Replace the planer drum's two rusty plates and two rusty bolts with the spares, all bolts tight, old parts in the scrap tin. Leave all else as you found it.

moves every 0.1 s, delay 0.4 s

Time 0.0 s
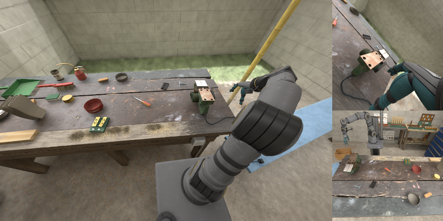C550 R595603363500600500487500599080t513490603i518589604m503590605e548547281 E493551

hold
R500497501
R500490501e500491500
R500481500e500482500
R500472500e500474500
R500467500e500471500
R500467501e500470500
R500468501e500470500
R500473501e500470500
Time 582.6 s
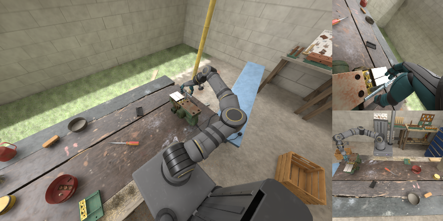C551 R536636402502600500416502554052t513507604i520572605m505571605e566593315 E462552

R500498502503582500500
R503494504504583499500
R504491505504585499500e446491533
R504492505504587498500e466511542
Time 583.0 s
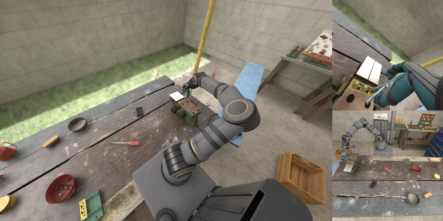C551 R535637402501600497484503599052t513507604i520572605m505571605e559570304 E462552

R503494504503587497500e476526551
R502497502501587497500e479538556
R501498500500587497500
R501500499499586498500
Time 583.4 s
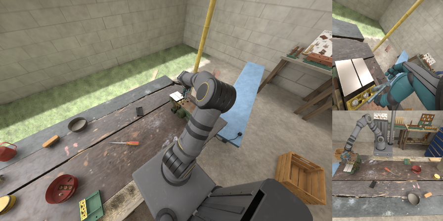C551 R535637402498600497564503577052t513507604i520572605m505571605e535556310 E462552

R500500498499579498500
R498501497499556498500
R497500498499525498500
R497499499499485499500e505488492
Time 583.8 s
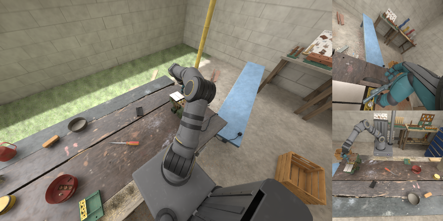C551 R537636403498600501600502498052t513507604i520572605m505571605e529564325 E462552

R498498500499452500500
R498495500500430500500
R496492499500420500500e518444444
R495490498500416500500e517449439
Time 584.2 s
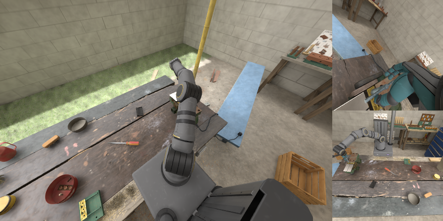C551 R537636403500600500584500446052t513507604i520572605m505571605e523579337 E462552

R495490497500415499500e516458439
R496492497500415499500e517468442
R496494496500415500500e526481450
R497497496500415500500e546500459
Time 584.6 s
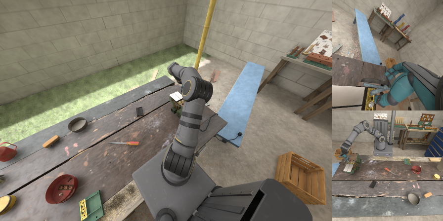C551 R537635403499600500599501510052t513507604i520572605m505571605e527566327 E462552

R498498497501415501500e573526469
R501496499502415501500
R503493501503416502500
R505492501503416503500
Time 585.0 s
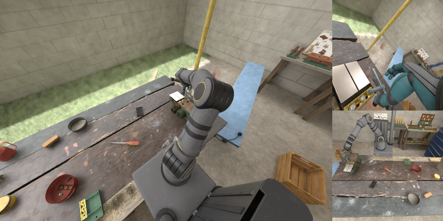C551 R535633402500600498555502584052t513507604i520572605m505571605e533555310 E462552

R506495500502415503500
R505500499501414503500e516581546
R503506498500421504500
R501513497499443504500
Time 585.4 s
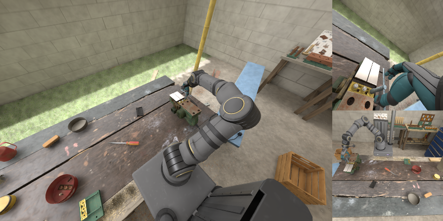C551 R534633402502600497470504595052t513507604i520572605m505571605e555566304 E462552

R500517497499467503500
R499514498
R499508499
hold
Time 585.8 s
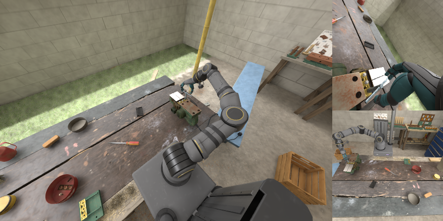C551 R536632402502600501409502540052t513507604i520572605m505571605e565590314 E462552

hold
hold
hold
hold
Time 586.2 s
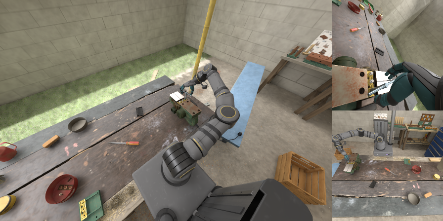C551 R536636401500600501402500522052t513507604i520572605m505571605e563596320 E462552

R499500501500525500500
R498499501500550500500
R498499501500571500500e516457447
R497500500500580500500
R496501501501582501500
R496502501501582501500
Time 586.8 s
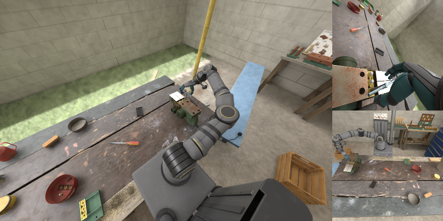C551 R536636401500600500403500525052t513507604i520572605m505571605e563596320 E462552

R497503501502581501500e412412500
R500500501502581500500
R502496503504582500500
R503492504504584499500e438483528
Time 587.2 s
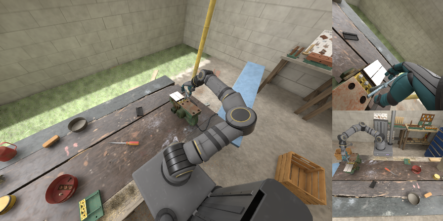C551 R535636402502600498448503585052t513507604i520572605m505571605e565579306 E462552

R504491505504586497500e459504537
R504493504503586497500e473520547
R503496503502586496500e478533554
R502498501501586497500e480544557
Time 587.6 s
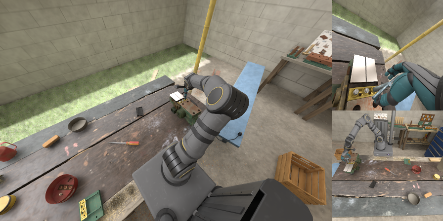C551 R535638402499600495528505596052t513507604i520572605m505571605e540557308 E462552

R501499499500586497500
R500500498499584498500
R499500497498566498500
hold
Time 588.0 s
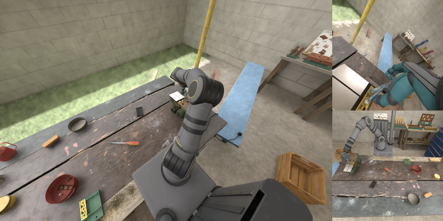C551 R536637403498600499592502539052t513507604i520572605m505571605e529560319 E462552

R497500498499500499500e500501501
R498499500500463499500e509469478
R497496500500436500500
R497493500500423500500
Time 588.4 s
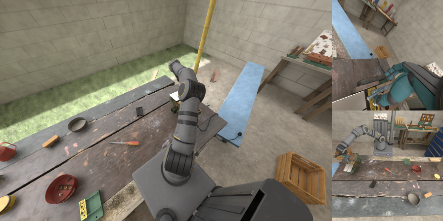C551 R537636403499600501590501456052t513507604i520572605m505571605e524575335 E462552

R496491498500417500500e515445441
R496490497500416499500e515453439
R496491497500415499500e516463441
R496493496500415499500e521475447
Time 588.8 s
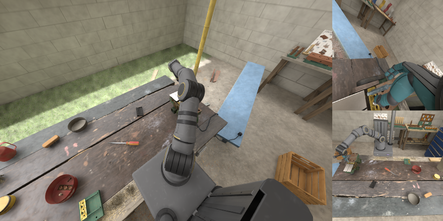C551 R537636403500600500596500470052t513507604i520572605m505571605e525572333 E462552

R496496496499415500500e535491457
R498498497500417500500e559512466
R499497499501417501500
R502495500503417501500
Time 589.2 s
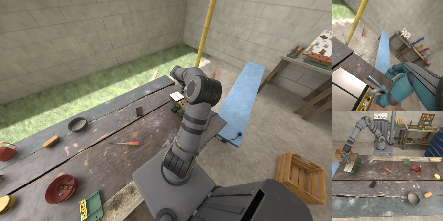C551 R536634403499600500584501553052t513507604i520572605m505571605e530557316 E462552

R504492501503416503500
R506492500503416503500
R506496500502415504500
R504502499501415504500
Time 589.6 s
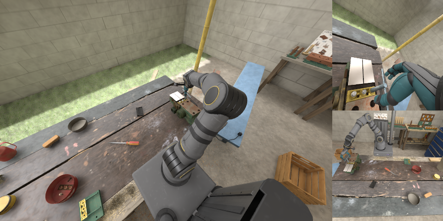C551 R534634401501600496513504599052t513507604i520572605m505571605e543557305 E462552

R502509498500431504500e490553551
R500515498
R499515498499496502500
R499511499499533501500
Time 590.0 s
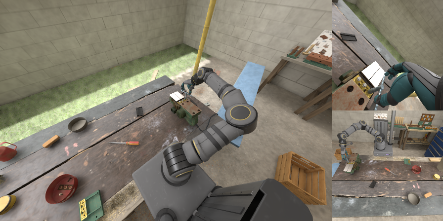C551 R535632402503600499433503574052t513507604i520572605m505571605e565581308 E462552

R498505500499561500500e515465453
R498501500500576500500e502442450
R497501501501582501500
R496502501501582501500
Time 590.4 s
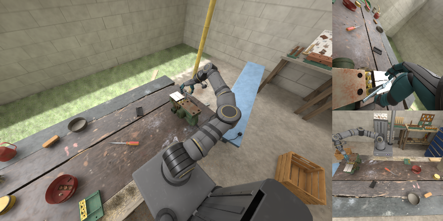C551 R536635401500600501404500527052t513507604i520572605m505571605e563594319 E462552

R497504501501582501500
R499501501502581501500e401427510
R502496503504583500500
R504491504505584499500
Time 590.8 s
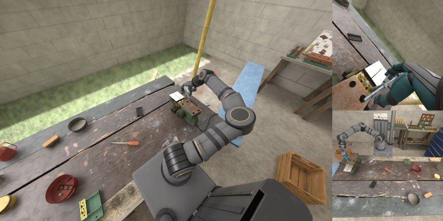C551 R535636402503600499442503581052t513507604i520572605m505571605e565580306 E462552

R504490505505586498500e453500533
R504492505504587497500e471516543
R503494504503587497500e480530552
R502497502501587497500
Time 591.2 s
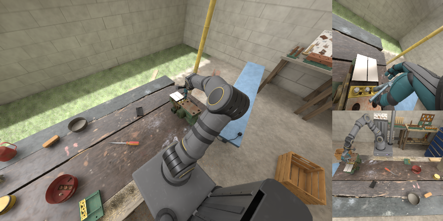C551 R535639401500600495521505598052t513507604i520572605m505571605e540557307 E462552

R501499501500586498500
R501500499499586498500
R499500498499573498500
R498500497499549498500
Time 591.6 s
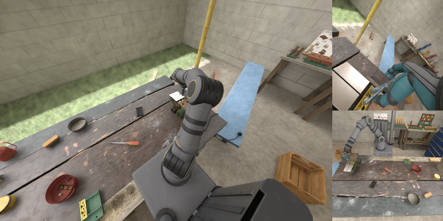C551 R536637403498600499589502546052t513507604i520572605m505571605e528558318 E462552

hold
R498500498499510499500
hold
hold
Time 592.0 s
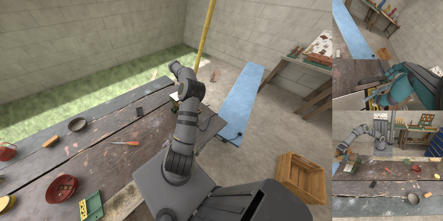C551 R537636403499600501592501461052t513507604i520572605m505571605e523574334 E462552

hold
hold
R499499501500476500500e508478485
R499498501500451500500
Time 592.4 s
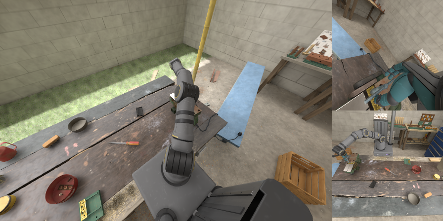C551 R537636403500600500581500442052t513507604i520572605m505571605e521580338 E462552

R498495501500429500500
R497492499500420500500
R496491498500416500500e515446439
R496491497500415500500e515455439
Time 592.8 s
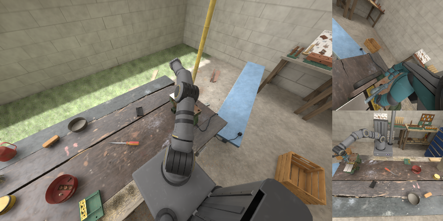C551 R537637403500600500583500444052t513507604i520572605m505571605e521579338 E462552

R496492496499415500500e517466442
R496493496500415500500e522478450
R496496496500416500500e538493460
R498498498501417500500e563515469
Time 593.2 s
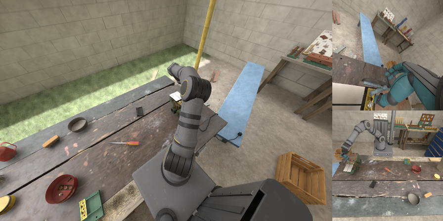C551 R537635404500600500599500517052t513507604i520572605m505571605e526562324 E462552

R500497499502418501500
R503495501503417502500
R505492501503417503500
R506492500503416503500
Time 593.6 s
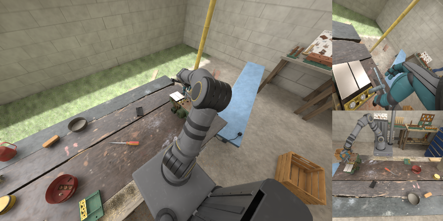C551 R535633402500600497549503587052t513507604i520572605m505571605e532553308 E462552

R506497499502415503500
R504503498500417504500
R502511498499436504500e491552548
R500516498499463503500
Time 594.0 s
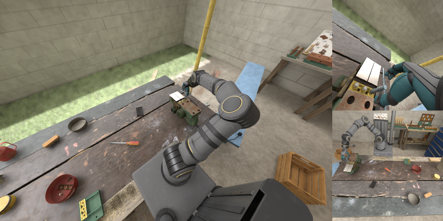C551 R534633402502600497466504594052t513507604i520572605m505571605e557568304 E462552

R499515499499504502500
R498509499499540501500
R498504500499565500500
R497501500500578501500e495436452
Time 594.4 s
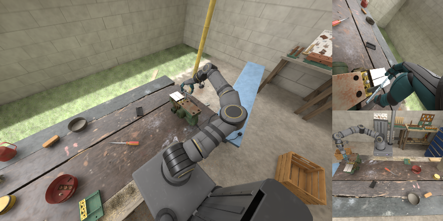C551 R536633402502600501407502537052t513507604i520572605m505571605e564590316 E462552

R496502501501583501500
R497503501501584501500
R498503501502583501500
R500499501503581501500e399435511
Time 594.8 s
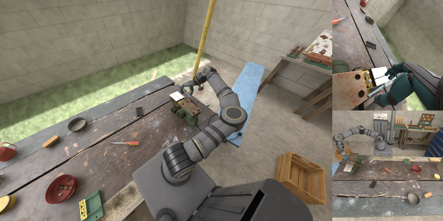C551 R536636402502600500416502554052t513507604i520572605m505571605e566589312 E462552

R503493503504582500500
R504490505505583499500
R504490505504585498500
R504493505503586497500e473520544
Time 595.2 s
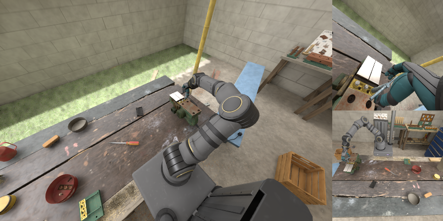C551 R534638402502600496485504599052t513507604i520572605m505571605e551563306 E462552

R503495504502587497500e481532552
R502497502501587497500e485544557
R501499500500587497500
R500500498499586498500
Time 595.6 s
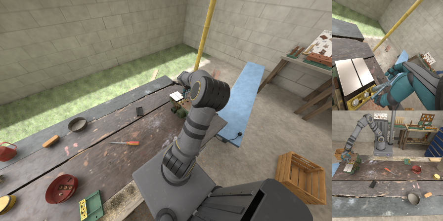C551 R535638402498600497564503577052t513507604i520572605m505571605e529555312 E462552

R499501497499568498500
R498501497499543498500
R497500498499504499500
R497498500499467499500e505472480
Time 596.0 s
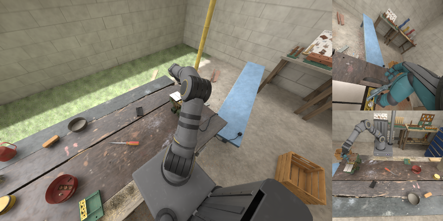C551 R537636403498600501600502498052t513507604i520572605m505571605e524565327 E462552

R497496500500439500500
R497493500500424500500
R496491499500418500500
R496490498499416500500e514453440
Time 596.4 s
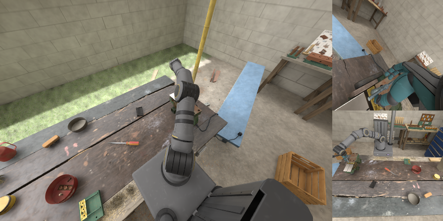C551 R537637403500600500584500446052t513507604i520572605m505571605e521578337 E462552

R496491497500415499500e515463442
R496493496500415500500e520474448
R496495496500416500500e531487457
R498498497500419500500e552504467
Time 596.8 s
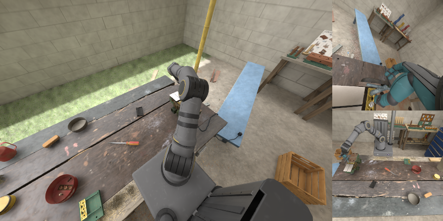C551 R537635403499600500599501510052t513507604i520572605m505571605e524563325 E462552

R500498499501420500500
R502496500503419501500
R503492501503417503500
R505491500503416504500
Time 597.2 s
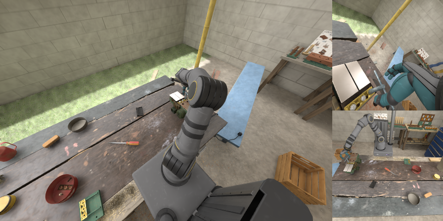C551 R535634402499600498555502583052t513507604i520572605m505571605e530553309 E462552

R506494500502415504500
R506500499501415504500
R503507498500427504500e496560552
R501514498500451503500e492541539
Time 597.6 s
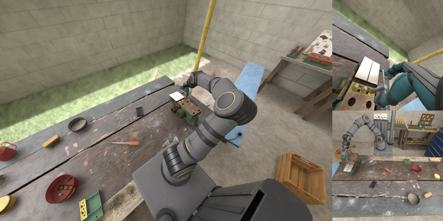C551 R534634401503600496474504596052t513507604i520572605m505571605e553564304 E462552

R500516498499474503500
R500512498
hold
hold
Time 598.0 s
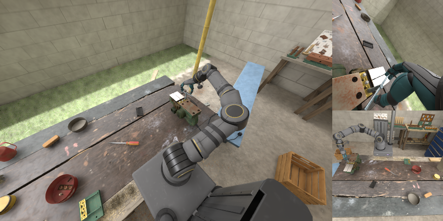C551 R536633402502600500410502543052t513507604i520572605m505571605e564587315 E462552

R499501500
hold
hold
hold
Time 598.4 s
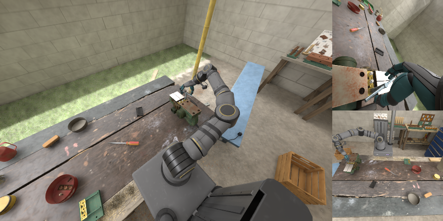C551 R536636401500600500402500522052t513507604i520572605m505571605e562594320 E462552

hold
R499500500
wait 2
R498500501500525499500
R498500502500549499500
R498499501500571499500
R497499500501580500500
R496501500501584501500e458414466
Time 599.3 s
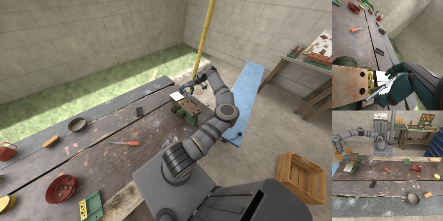C551 R536637401500600500402500522052t513507604i520572605m505571605e562594321 E462552

R496504500501584501500e424409486
R498503501502582501500e401420502
R500499502503581500500
R503492504504581499500
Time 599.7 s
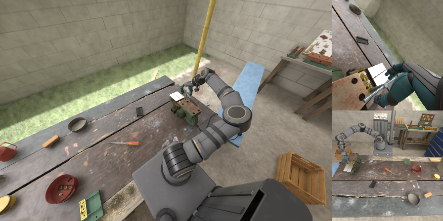C551 R535636402502600499430503572052t513507604i520572605m505571605e564582309 E462552

R504488505505583498500e438489524
R504489505505585497500e461507533
R504492505504586496500
R503496503502586496500
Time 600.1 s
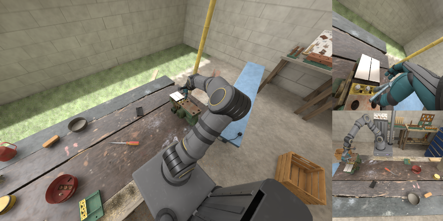C551 R534640401500600495508505600052t513507604i520572605m505571605e541557307 E462552

R502497502501586497500
R501499500500586498500
R500500498499585498500e487565556
R498500497499566498500
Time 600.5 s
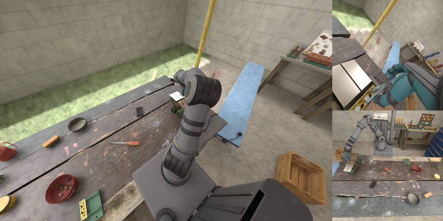C551 R536637403498600498581503559052t513507604i520572605m505571605e526556316 E462552

R497501497498540499500
R497500498499500499500
R498499500499463500500
R498495501500436500500e508447458
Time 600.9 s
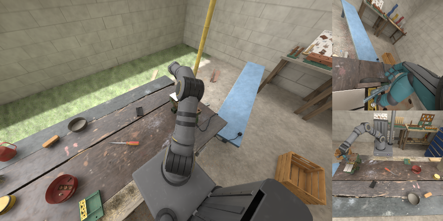C551 R537637403499600501596502474052t513507604i520572605m505571605e521570332 E462552

R497493500500423500500e512442447
R496491498500417500500e513446441
R495490497500415499500e513453439
R495491497500415499500
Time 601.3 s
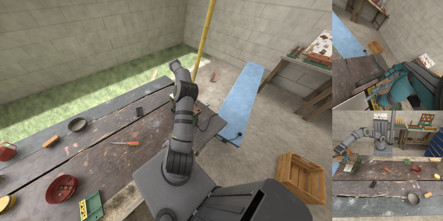C551 R537637403500600500589500454052t513507604i520572605m505571605e520575336 E462552

R496493496500415500500
R497495496500417500500
R499497497501421500500e551503469
R500498499502422500500
